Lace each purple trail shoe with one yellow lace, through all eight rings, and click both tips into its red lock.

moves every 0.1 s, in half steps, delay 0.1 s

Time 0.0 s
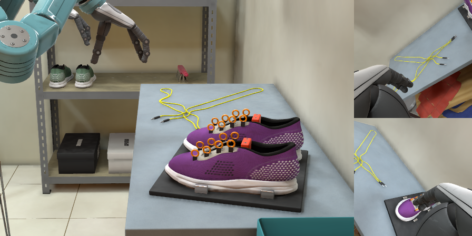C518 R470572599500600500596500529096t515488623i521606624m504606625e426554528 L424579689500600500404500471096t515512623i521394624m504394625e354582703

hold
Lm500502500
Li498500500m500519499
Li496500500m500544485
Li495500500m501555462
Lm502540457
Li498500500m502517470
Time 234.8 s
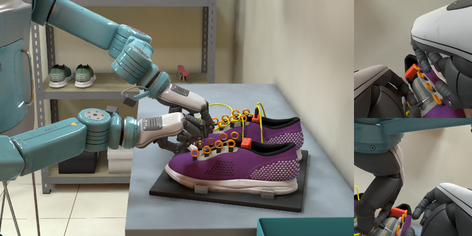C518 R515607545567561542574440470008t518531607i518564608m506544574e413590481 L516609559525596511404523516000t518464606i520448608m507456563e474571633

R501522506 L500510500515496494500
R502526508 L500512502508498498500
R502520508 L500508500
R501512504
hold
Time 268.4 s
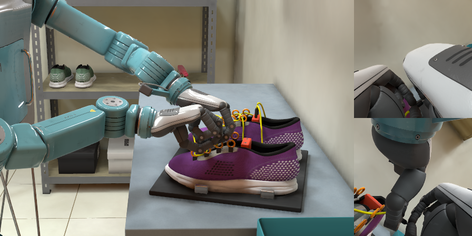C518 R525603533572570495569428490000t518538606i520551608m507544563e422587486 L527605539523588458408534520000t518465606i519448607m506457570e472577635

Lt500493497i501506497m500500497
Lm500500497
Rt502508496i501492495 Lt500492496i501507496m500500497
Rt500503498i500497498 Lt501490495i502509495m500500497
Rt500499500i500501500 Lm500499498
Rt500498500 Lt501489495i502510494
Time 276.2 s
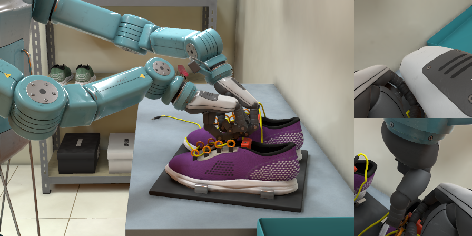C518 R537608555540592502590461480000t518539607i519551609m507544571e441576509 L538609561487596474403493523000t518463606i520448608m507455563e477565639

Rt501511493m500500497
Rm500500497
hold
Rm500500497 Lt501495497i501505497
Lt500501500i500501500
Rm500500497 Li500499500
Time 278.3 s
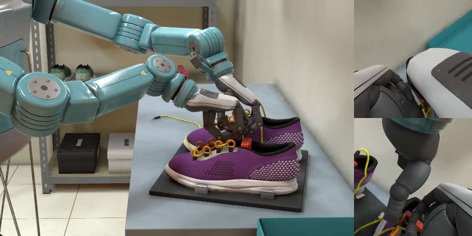C518 R536607553537593494591463483000t518539607i519551609m507545563e442574510 L538607562484593468403491524006t518468606i518438608m507457574e477565641

R498486484476504518500 L501484496478504512500
R497484486478504520500 L497490488478502512500
R496486484483504515500 L495494479478502512500
R496486483487502507500 L496496474481502513500
R496488483495498497500 L496496476485500506500
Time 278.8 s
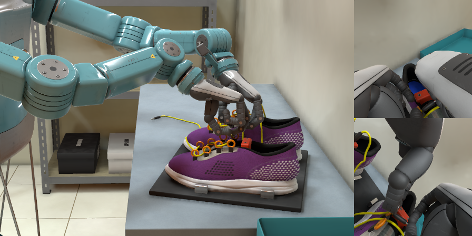C518 R535603549522594475596474487000t518539607i519551609m507545563e446567515 L538603559474583451405487529006t518468606i518438608m507457574e476568642

R497490486501494485500e490506461 L495496479491496496500
R496492493504492476500 L494496483496494484500e496508516
R497492495505490472500 L492494483499492478500e495508520
R497494497507490478500 L492498485501492477500e494510516
R498496499503494487500 L493502487500494484500
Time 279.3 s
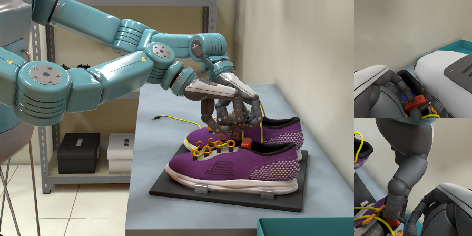C518 R535601546536590476592461491000t518539607i519551609m507545563e443569506 L537602553481581444404495527006t518468606i518438608m507457574e475570643

L496506491500496492500
L499508494
hold
L500502498
hold
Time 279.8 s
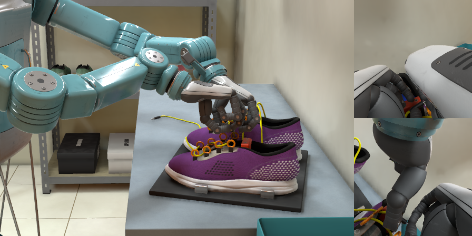C518 R535600546542588478590456493000t518539607i519551609m507545563e442571504 L536603551489582444403503524006t518468606i518438608m507457574e475572643

hold
Lt500498500i500503500
Lt500496500i500505500
hold
Lt500497500i501505500
Lt500503500i501505500
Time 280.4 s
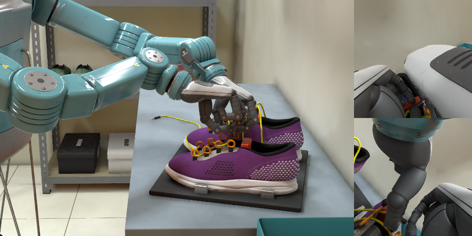C518 R535600546542588478590456493000t518539607i519551609m507545563e442570504 L536603551488582444403503524000t518465606i518443608m507457574e475572643

Li501505500
Lt500502500i500503500
Lt500497499i500501499m500500499
Lt500494498i500503497m500500497
Lt501492497i501505496
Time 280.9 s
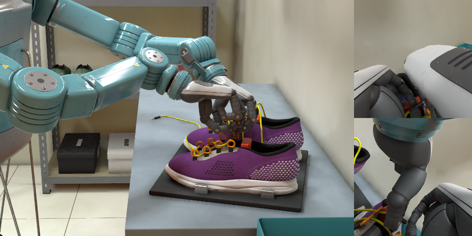C518 R535600546542588478590456493000t518539607i519551609m507545563e442570504 L536603551489582444403503524000t518465606i519447607m507457573e475572643

Lt501494497m500500497
Lt501494497i501506497m500500497
Lm500500497
Lm500500497
Lm500500497
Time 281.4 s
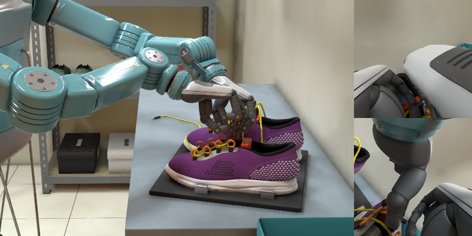C518 R535600546542588478590456493000t518539607i519551609m507545563e442570504 L536603551489582444403503524000t518464606i519447607m507457568e475572643

hold
Rt501506497i501494496 Lt501491496i502509495m500500497
Rt499500500i500499500 Lt501490495m500500497
Rt500499500i500501500 Li502510494m500499498
Rt500498500i500502500 Lt501489495m500499498
Rt500497500i500503500 Lt500493497i501507496
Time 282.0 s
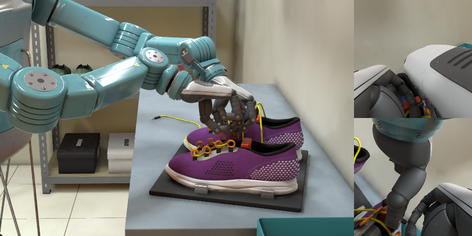C518 R535600546542588478590456493000t518538607i519552609m507545563e442570504 L536603551489582444403503524000t518464606i519448608m507456564e475572643

Rt500497500i499503500 Lt500495498i501506497m500499499
Rt500494500i499508500m500499504 Li501506496
Rt500496499i499507499m500498507
Rt500499499m500498507 Lt501494497
Rm500500506
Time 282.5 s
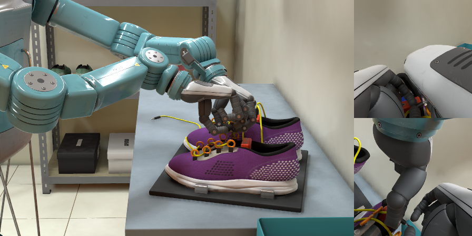C518 R535600546542588478590456493004t518532606i518560608m507543568e442570504 L536603551489582444403503524000t517464606i519447608m507455562e475572643

Rm500501504 Li502507495
Rm500501503 Lt501493497
R499498496 L502496501
R498496492 L507490502
R496496484501500498500 L515478509503502497500
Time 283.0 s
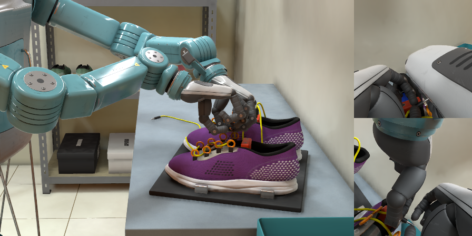C518 R534600545542588478590456493004t517533606i518561608m507544574e442570503 L536602551489582444403503524000t518464606i521448608m507455562e475571643

R492496475504498493500 L520466516510502498500
R486496468507494486500 L523464519517504496500
R483498463511490479500 L523472519527506493500
R480500462514486474500 L519480518533508492500
R478502460517484469500 L517484518535508491500
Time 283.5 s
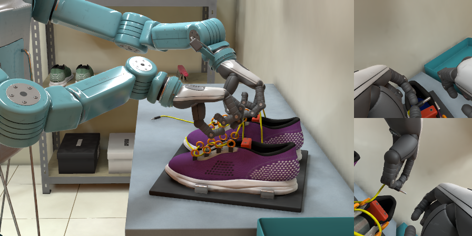C518 R532598538553584486584446495004t517533606i518561608m507544574e437574494 L541596556490590457404503528000t518464606i521448608m507455562e477564641

R476502461517484469500 L517484518536510489500
R478504460517486469500e438530449 L516486517536510489500
R478502460517486467500e438530460 L517484518536510489500
R478502462517484467500e437538470 L516482523534510489500
R479504464516486471500 L518474531534512487500
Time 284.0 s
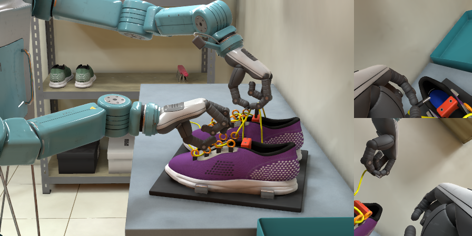C518 R527598529575566506566425495004t517533606i518561608m507544574e421582480 L546592562497599488407502537000t518464606i521448608m507455562e480554635

R484504469512488474500 L518464539532516486500
R488502476508492482500 L520452547529518485500
R493504487503494489500 L519448553527520485500
R499500494503498495500 L520444555525522485500
L520444555525524485500e502464533
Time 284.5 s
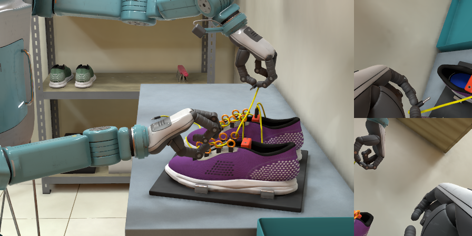C518 R524598523584552518553415494004t517533606i518561608m507544574e409590478 L551581574511598514414502551000t518464606i521448608m507455562e481546636

L519448553527524483500e502464533
L517456545527522483500
L515474525524522482500
R500500500 L515494501522522480500
L511514479519522477500t502492496i499509494
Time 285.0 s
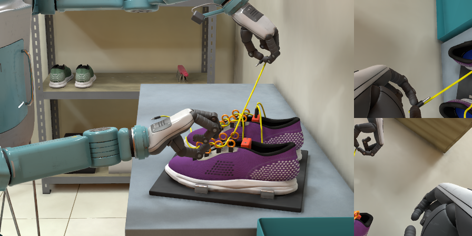C518 R524598523584551518553415494004t517533606i518561608m507544574e409591478 L557570585531590531427501568000t518464606i521448608m507455562e482539643

L508526467518522475500t503491496
L507532461518522475500t502490495i499510493
L508532459518524475500t502493497i498507495
L509534461517524475500
L509534461517524475500t502495498i499505497
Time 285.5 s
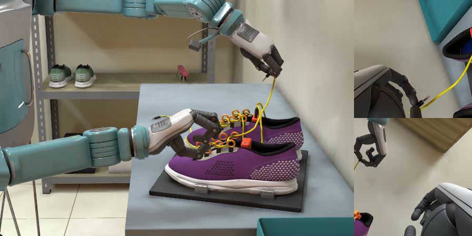C518 R524598523584551518553415494004t517533606i518561608m507544574e409591478 L560576577556574537443502582000t519464606i522448608m507455562e482543640

L507534461518522475500
L503534464518522475500
L493534465516522473500
L480534468512522472500
L468534471510524473500
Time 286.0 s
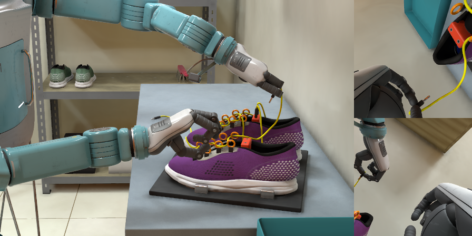C518 R524598523584551518553415494004t517533606i518561608m507544574e409591478 L561584567578553533461500592000t519464607i521448608m507455562e481550636

L462534472510524473500
L457536467509522471500e492534510
L449538461509522471500
L449536461506520474500
L454534466503516479500
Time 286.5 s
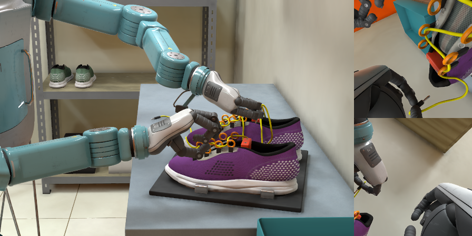C518 R524598523584551518553415494004t517533606i518561608m507544574e409591478 L551593557594529519481500598000t519464607i521448608m507455562e479559639

L468528477503510487500
L485518489502506493500
L497510497
hold
hold
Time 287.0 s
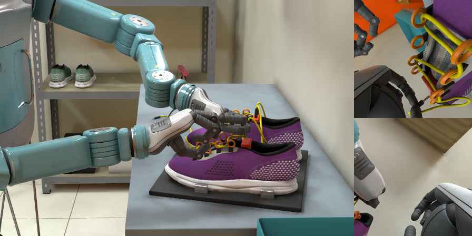C518 R524598523584551518553415494004t517533606i518561608m507544574e409591478 L545598553597521512487500599000t519464607i521448608m507455562e477566638

hold
L500500500499500496500
L500500500500500492500
L502504500501500487500
L502506500501498487500
L500510500
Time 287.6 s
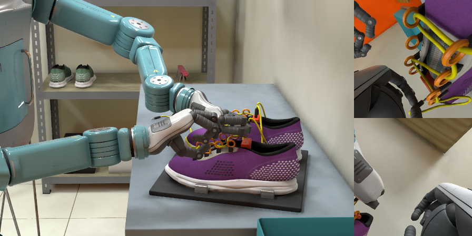C518 R524598523584551518553415494004t517533606i518561608m507544574e409591478 L546598553598514512487500599000t519464607i521448608m507455562e477567638

L500510500
L500510500
L500508500
hold
hold
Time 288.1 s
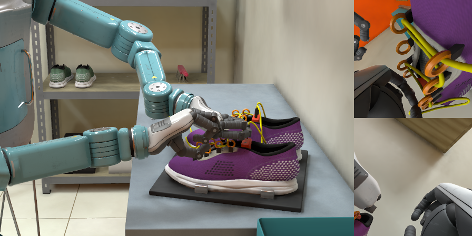C518 R524598523584551518553415494004t517533606i518561608m507544574e409591478 L546600553598512513487501599000t519464607i521448608m507455562e476570637

hold
Lt501493496i500507495
hold
hold
L500500500
L500504500
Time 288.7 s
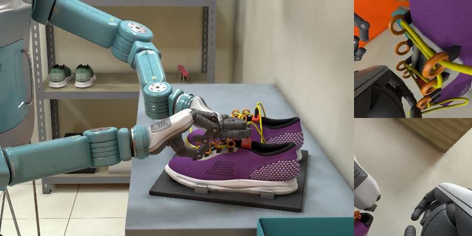C518 R524598523584551518553415494004t517533606i518561608m507544574e409591478 L546600553598513513487500599000t519464606i519448608m507455562e476570637

L500510500
L500516498
L500520498t502491496i502508495
L500520500t502490495i502509494
L502518501t502488494i501511492
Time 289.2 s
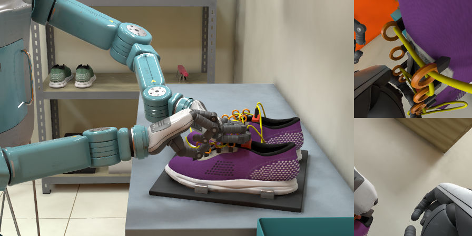C518 R524598523584551518553415494004t517533606i518561608m507544574e409591478 L545602553598512513487501599000t518464606i521448608m507455562e475571636

L502518501t503487493i501513490
Lt504486492i502514490
Lt505484492i503515489
L500514500
hold
L500512500
L502508500
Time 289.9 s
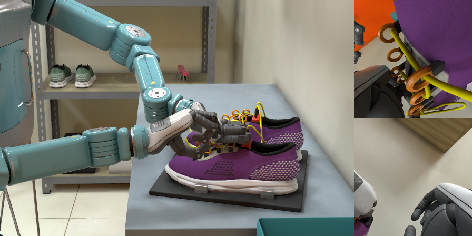C518 R523598523584551518553415494004t517533606i518561608m507544574e409591478 L545603553598512513487501599000t516463606i519448608m507455562e475572636

L502504500
L502500500
L502498500
hold
hold
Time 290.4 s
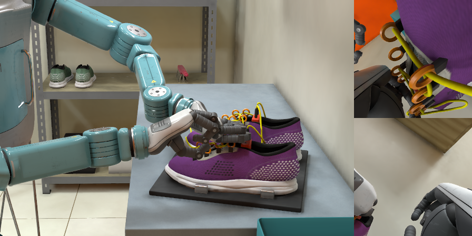C518 R524598523584551518553415494004t517533606i518561608m507544574e409591478 L545603553598513513487500599000t517463606i519448608m507455562e475571636

L502506500e501496498
L500512500
L500514500
hold
L502508500
L502504500
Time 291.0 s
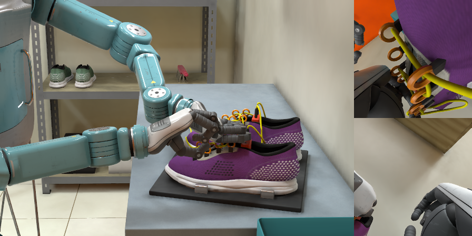C518 R523598523584551518553415494004t517533606i518561608m507544574e409591478 L545603553598512513487501599000t517463606i519448608m507455562e475571636

hold
hold
hold
L500500500
hold
hold
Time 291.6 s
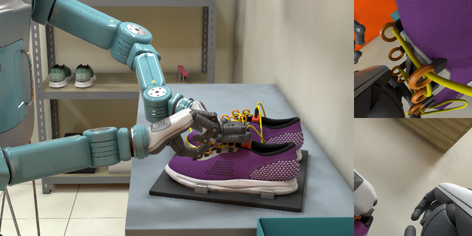C518 R524598523584551518553415494004t517533606i518561608m507544574e409591478 L545603553598513513487500599000t517463606i519448608m507455562e475571636

hold
hold
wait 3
Lt503489495i503511492
Lt501497499i501504498
L502502500t500501500i500499500
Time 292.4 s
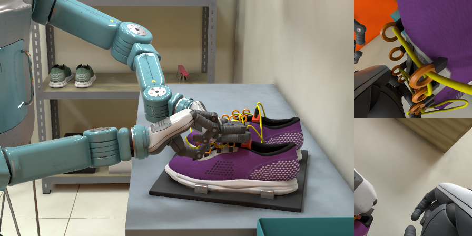C518 R524598523584551518553415494004t517533606i518561608m507544574e409591478 L545602553598513513487500599000t518463606i519448608m507455562e475571636

Lt500502500
Lt500502500i499498500
L502502501t500502500i499497500
Lt500506501i499491500m500501502
Lt500507501i499491499m500501507
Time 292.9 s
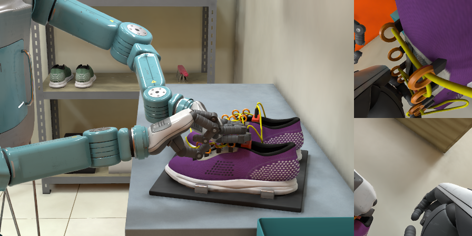C518 R524598523584551518553415494004t517533606i518561608m507544574e409591478 L545603553598513513487500599001t517466606i519445609m507455562e475571636

Lt500503500i499494499m500502507
Lt500499500m499501507
Lm499500505
hold
Li500501500m500500502
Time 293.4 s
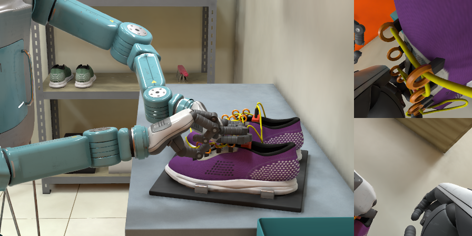C518 R524598523584551518553415494004t517533606i518561608m507544574e409591478 L546603553598513513487500599008t517470607i518437608m506457572e475571636

hold
L498498499m500500501
L493492498
L487486499500500502500
L485476498498496507500
L484468496496492516500
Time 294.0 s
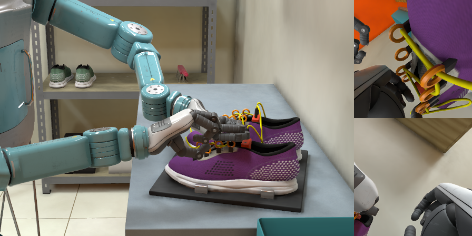C518 R524598523584551518553415494004t517533606i518561608m507544574e409591478 L544601553598514513486500599007t517469607i518437608m506457574e475570637

L488462495496486524500
L491460498495482530500
L492460500494482532500
L488464509490484533500
R500498500 L480472528488486534500
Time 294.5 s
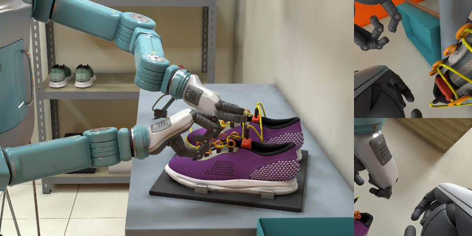C518 R524598523584551518553415494004t517533606i518561608m507544574e409591478 L541592553590537525473500596007t517469607i518437608m506457574e478563635

R499492502501502504500 L475478547485486532500e509476543
R497480505503504512500 L470484561483488531500
R496470507503508522500 L468484570481488532500
R494460508505510530500 L466488572482488533500
R492458508507512535500 L467490574482488533500
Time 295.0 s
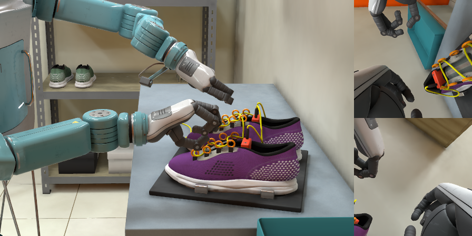C518 R523593524577561515563423488004t517533606i518561608m507544574e413583473 L531588569570567526461505592007t517469607i518437608m506457574e479558651

R492458510507512535500 L469490574481488532500
R492462510504510534500 L469492576481490532500
R494472508504506526500e530454497 L468498580482490529500
R495482505504504516500 L470506586484490527500
R497492503502502508500 L471516592485492524500
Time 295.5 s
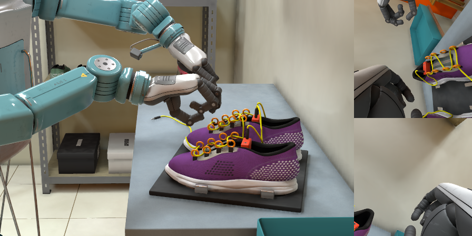C518 R520585526562577513578441480004t517533606i518561608m507544574e420572472 L523587587549585519452508587007t517469607i518437608m506457574e475557667

L475526597487492524500e447490594
L476530603489492521500e439484594
L474530603488494519500
L474530603488494519500
R500498500 L474530603489494521500
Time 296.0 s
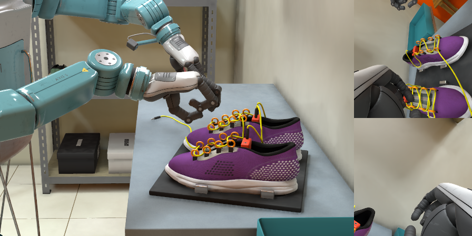C518 R520585526560579513579443480004t517533606i518561608m507544574e421571471 L516594612531595511445508583007t517469607i518437608m506457574e460555691

L474530603489494521500
L476530603488492519500
L476532603490492519500
L474532603491494521500
L474530603489494521500
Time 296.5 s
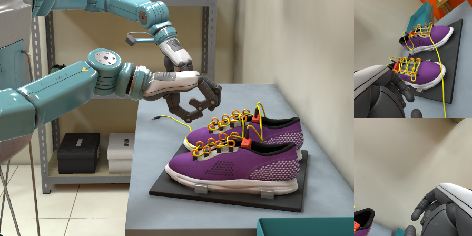C518 R520584526560579513579443480004t517533606i518561608m507544574e421571471 L508602639513599503439506579007t517469607i518437608m506457574e440547707

L474532603488494519500
L476536601488494519500
L475542597488494519500
L477554590490494517500
L478562584491496515500
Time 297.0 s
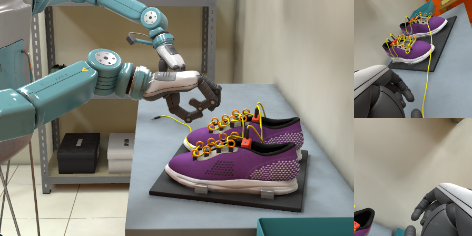C518 R520585526560579513579443480004t517533606i518561608m507544574e421571471 L501612665496600493434503575007t517469607i518437608m506457574e428540713

L480568577493496514500
L482564570493496512500
L486550553494498510500
L490532535498498507500
L496516516
